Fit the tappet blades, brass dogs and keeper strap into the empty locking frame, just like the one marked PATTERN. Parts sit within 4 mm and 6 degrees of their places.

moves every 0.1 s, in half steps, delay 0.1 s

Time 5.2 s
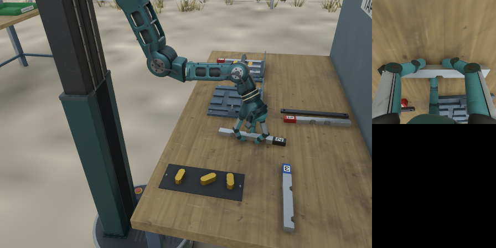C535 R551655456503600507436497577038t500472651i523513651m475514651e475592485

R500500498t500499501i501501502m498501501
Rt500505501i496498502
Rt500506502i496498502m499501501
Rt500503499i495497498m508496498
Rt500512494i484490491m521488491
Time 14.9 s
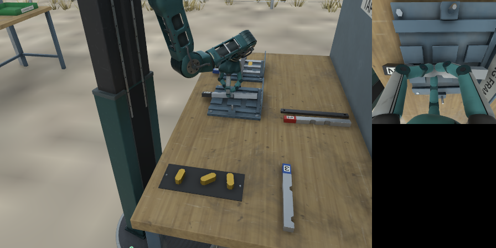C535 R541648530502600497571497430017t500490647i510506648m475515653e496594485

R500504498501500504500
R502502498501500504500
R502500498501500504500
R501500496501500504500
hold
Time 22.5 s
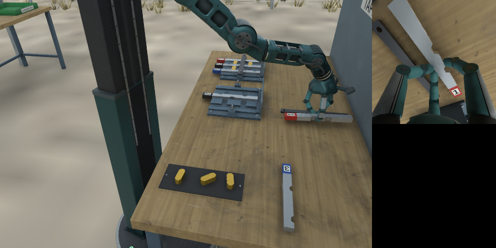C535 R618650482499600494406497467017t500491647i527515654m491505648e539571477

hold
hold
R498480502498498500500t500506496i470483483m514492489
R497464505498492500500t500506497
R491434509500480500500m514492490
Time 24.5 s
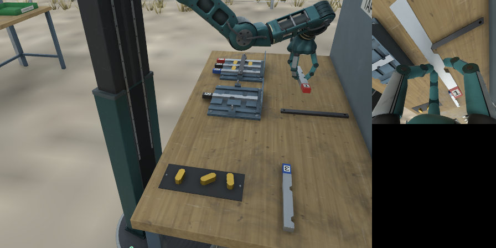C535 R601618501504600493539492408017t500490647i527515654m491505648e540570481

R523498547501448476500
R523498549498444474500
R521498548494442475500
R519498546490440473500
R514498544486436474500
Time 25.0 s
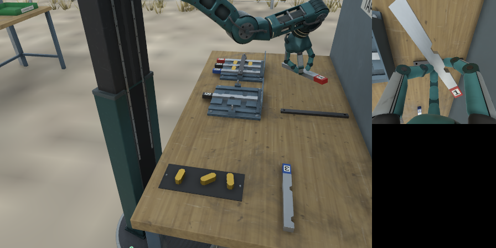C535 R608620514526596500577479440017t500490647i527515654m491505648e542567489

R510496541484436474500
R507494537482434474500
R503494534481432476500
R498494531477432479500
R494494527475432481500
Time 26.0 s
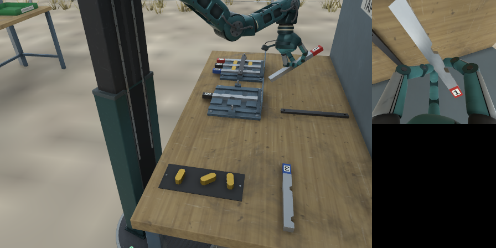C535 R608620532548586516561454564017t500490647i527515654m491505648e533570504

R459488508464436501500i471483485m512493491
R450488507462438505500
R446488505463442507500
R440490506465444511500
R436490507467446513500
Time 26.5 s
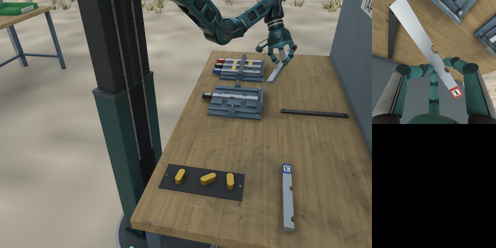C535 R597618535537592510511485598017t500490647i527515654m491505648e524575508

R432490507470448514500
R428492508474450516500
R426494508478452517500
R426496506480454519500
R426498506483454521500
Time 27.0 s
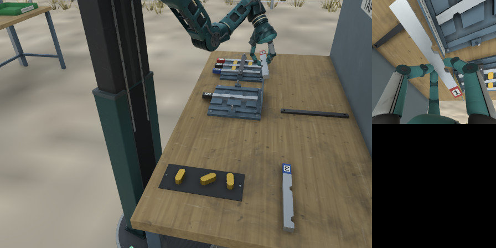C535 R578617537522598499462509592017t500490647i527515654m491505648e513581509

R424498507485454522500
R426500504487452522500
R430500506489450522500
R447504511492444517500
R466506517497442510500
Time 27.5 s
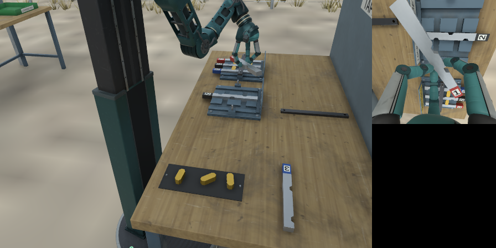C535 R558618538505599491424509564017t500490647i527515654m491505648e503586506

R484504512499462504500
hold
hold
hold
R487524508501472504500
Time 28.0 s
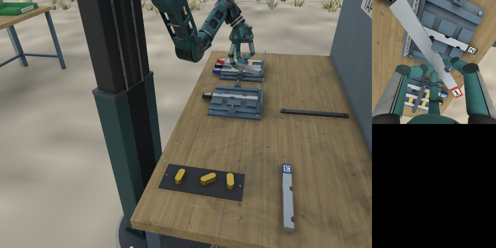C535 R553620541503599490409507540017t500490647i527515654m491505648e499589504

R476556519499444506500
R471576522499434506500
R472580520499436506500
R476580517499446504500
R482570515501460504500
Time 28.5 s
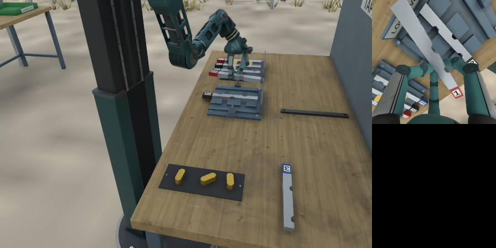C535 R548636545502599490400502496017t500491647i527516654m492505648e493592496

R489546508500474502500
R494522503500488502500
R496504503500496500500
hold
hold
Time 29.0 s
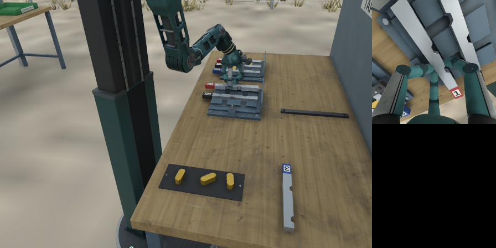C535 R545648548503599490403500475017t500491647i527516654m492505648e490594493

hold
hold
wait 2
R498494498
hold
hold
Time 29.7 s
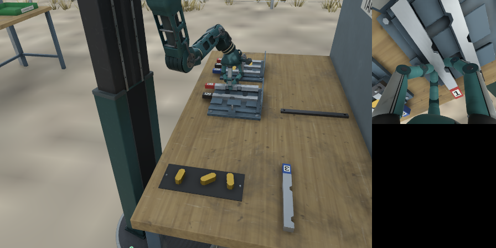C535 R545648548503599490403501475017t500491647i527516654m492505648e490594493

hold
R498494498499500496500
R495492497499498492500
hold
R498494500500500498500
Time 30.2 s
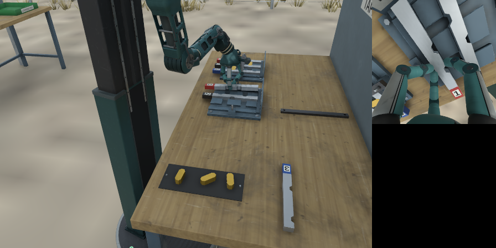C535 R545648547506599490404504474017t500491647i527516654m492505648e489594492

R500498500
R500502500
R500502500
R500502498500500502500
R500502498501500504500
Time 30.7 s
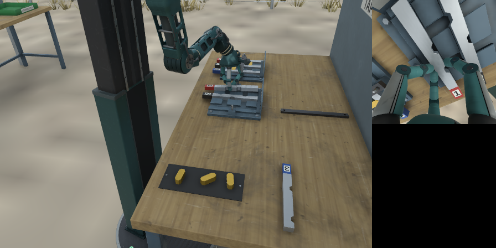C535 R545649547507599490403504474017t500491647i527516654m492505648e489594492

R500502498499500504500
R502500500501500504500
R502500498501500504500
hold
hold
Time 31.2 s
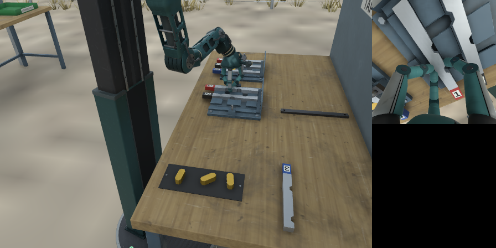C535 R545651547503600491403500474017t500491647i527516654m492505648e490594492

R500500498i472484485m512493492
Rt500498500i478487489m505497496
Rt500487504i490494496m492505502
Rt500480505i499499498m483510504
R500498498t500481505i501500499m483510504
R500498498m484509503
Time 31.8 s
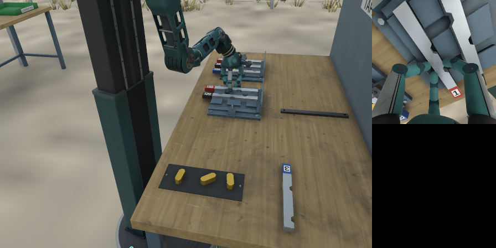C535 R545651547503600491403501474029t500479650i526515653m484509650e490594492

Rt500496501m490506502
R498502498m492504502
hold
hold
R499488494500502502500t500498500i502501500m493504502
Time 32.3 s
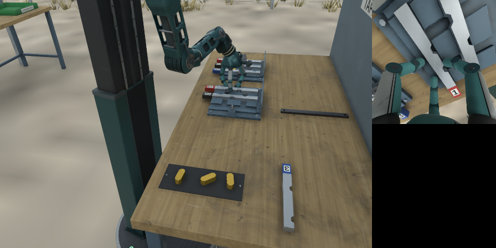C535 R546650546503600491403501474046t500468653i527515653m472516652e490594492

R500472484500508500500m493504502
R505454461500518498500m499501500
R507444434501530496500m503498499
R509462404501544496500m504498499
R512486383501556496500m503498499
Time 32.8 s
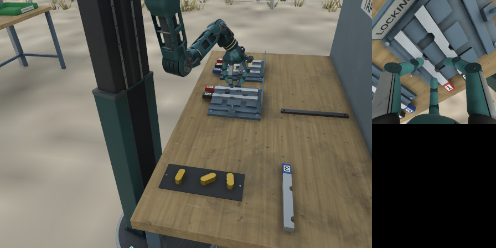C535 R547640536503600492400503492052t500467653i529516653m468518653e488595488

R515498375503560495500
R514500371503562494500
R514500371501562494500
R514500371501562496500
R514500371501562496500
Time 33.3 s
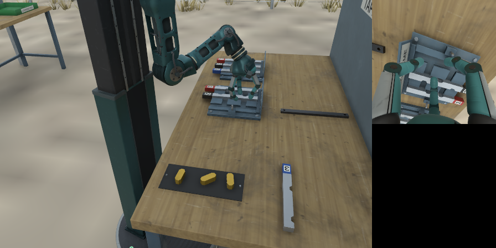C535 R550639501504600494412506548050t500467653i529517653m470517652e481597476

R514502371501562496500
R514502369501562496500
R514502371501562496500
R516500371501562496500
R516500371501562496500
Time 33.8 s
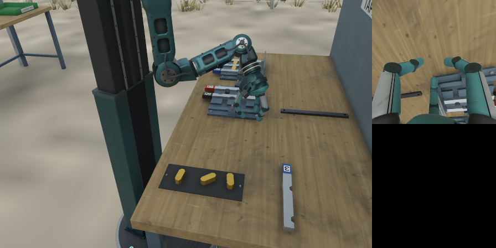C535 R554639465504600496454506589050t500466653i529517653m471517652e479597475

R516502371503562495500
R516502371503562495500
R516500369502564498500
R516500369502562498500
R518500368504562497500
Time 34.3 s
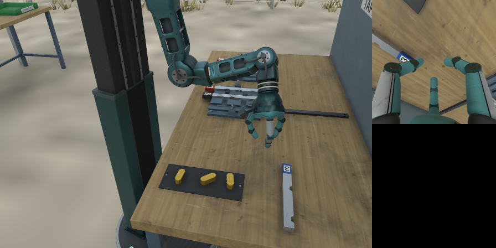C535 R558639430505600497512502599050t500466653i529517653m471517652e493595470

R516502371504562497500
R515508377502558498500
R513518387502552498500
R510534412502542500500
R507548436502530500500
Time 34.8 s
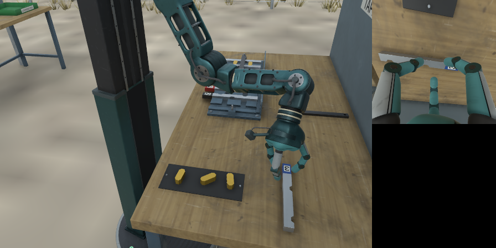C535 R562642397506600499561497579050t500466653i529517653m471517652e513586451

R505542465500518498500
R502524486498508498500
R499510496
R500502500500500500500
hold
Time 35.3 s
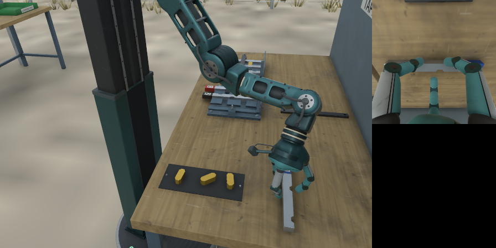C535 R562650390506600498570497571050t500466653i529517653m471517652e519579443

hold
hold
hold
hold
R500502502
hold
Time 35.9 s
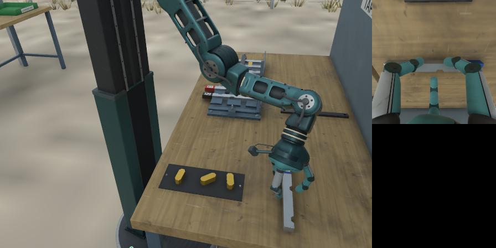C535 R563650390506600498570497571050t500466653i529517653m471517652e520579443

R502500500
hold
hold
R500506502
R500512502498502500500
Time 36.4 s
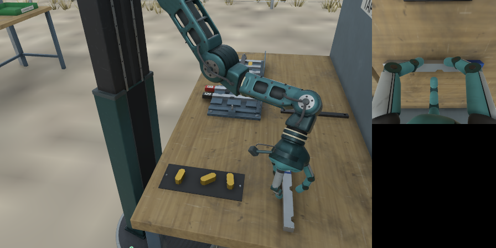C535 R563650390506600499570497571050t500466653i529517653m471517652e520579443

R500516502
R498520502500500500500t500503500i498499500m502499500
R498516500t500503499i497498499m503498499
R500510498t500508498i490495497m509495498
R500506500t500501500i499499500m501500500
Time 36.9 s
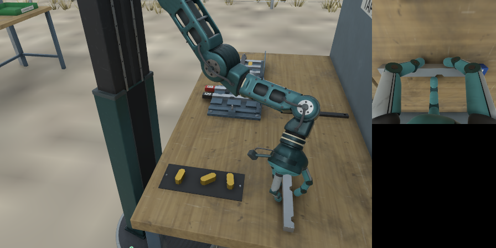C535 R563655391506600498570497571047t500469652i527516652m472516652e521578443

R500502500t500504499i495497499m504497499
Rt500497501i504502501m497501501
Rt500501501i500500501m500500501
Rt500506501i495497501m498501501
Rt500504500i499499500m501500500
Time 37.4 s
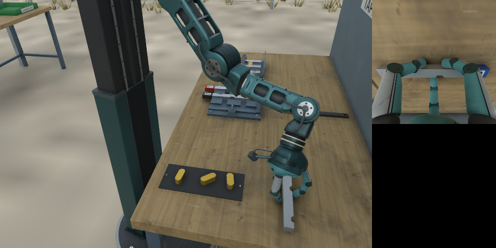C535 R563655391506600498570497571040t500472652i524514652m474515652e521578442

Rt500506498i491495497m510494497
Rt500513494i482490491m521488491
Rt500513494
Rt500511495i485491492m521488490
R502496500t500510495i483491490m525485487
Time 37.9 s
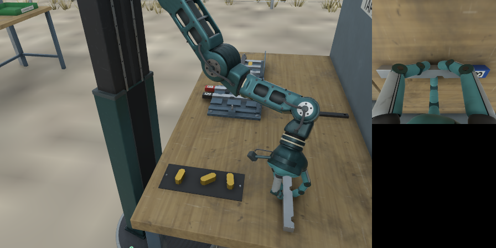C535 R563655391506600498570497571026t500482650i516509650m476514652e521578442

R502490500t500511494i481490488m528484484
R502476500t500513494i479489487m532482481
R502464500t500513493i480488486m531482481
R500456500
R498452500
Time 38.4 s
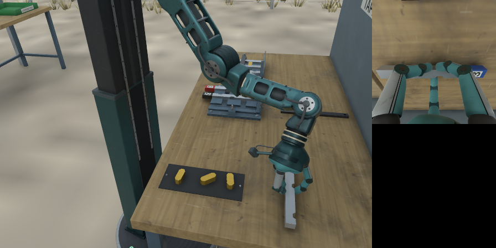C535 R563651391506600498571497571020t500487648i511507649m475515653e520579443

R498462500
R500480500t500509495
R500492500
hold
hold
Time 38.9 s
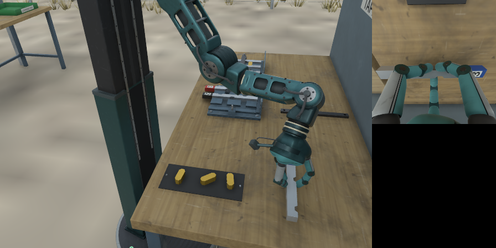C535 R563645391506600498571497571019t500488647i511506648m474515653e519580444

hold
hold
hold
R501480504500498500500
R505464507500492500500
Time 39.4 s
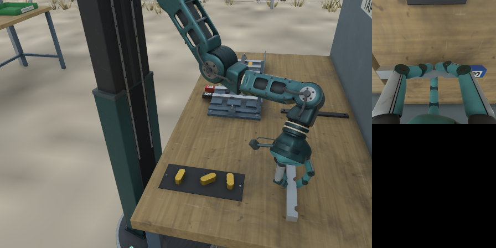C535 R563645391506600498570497571019t500488647i511506648m474515653e519580444

R515456518498480500500
R525458533498466502500
R537472545498452502500
R544486554499442504500
R546494558499436504500
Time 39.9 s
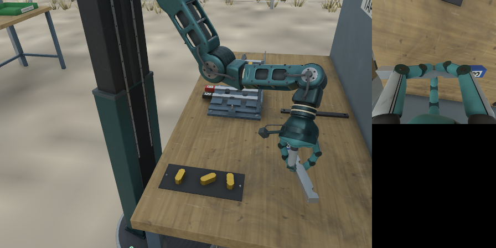C535 R570637399504600499546499589019t500488647i511506648m474515653e519582449

R548494554498438502500i483490488
R537496547500448502500
R527496537500460502500
R517494522500476500500
R507494509502488500500
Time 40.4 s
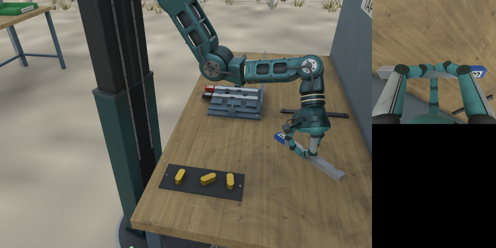C535 R580637411500600499499501600018t500489647i510506648m474515653e519584456

R503496504
hold
hold
hold
R498494500500500498500
hold
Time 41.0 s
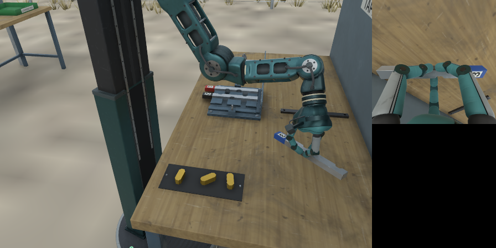C535 R581637412500600500495500600018t500489647i510506648m474515653e519584456

B494500506
B483500517
R497492505 B470499530
R493488509 B459498541
R491486511 B450498550
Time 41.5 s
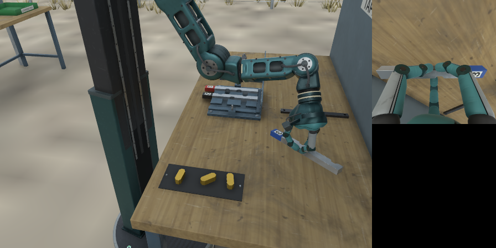C535 R579638420500600500491500600018t500489647i510506648m474515653e514584462

B443497555
B438497561
B437496562
R498494498 B438496562
B440496559
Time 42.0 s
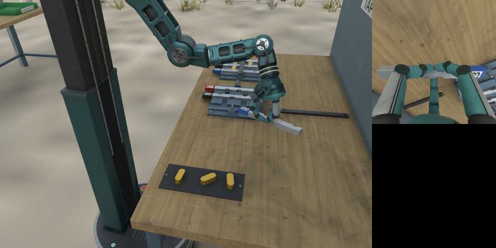C535 R561637462500600500469500595018t500489647i510506648m474515653e489584488

B445497553
B452498546
R501496496 B462498537
B472499528
B484499515
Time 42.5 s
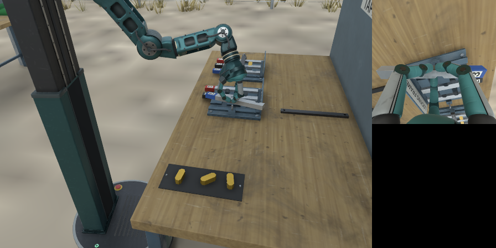C535 R536637494501600500451501587018t500489647i510506648m474515653e462584506

R505498495
hold
hold
hold
R496492501
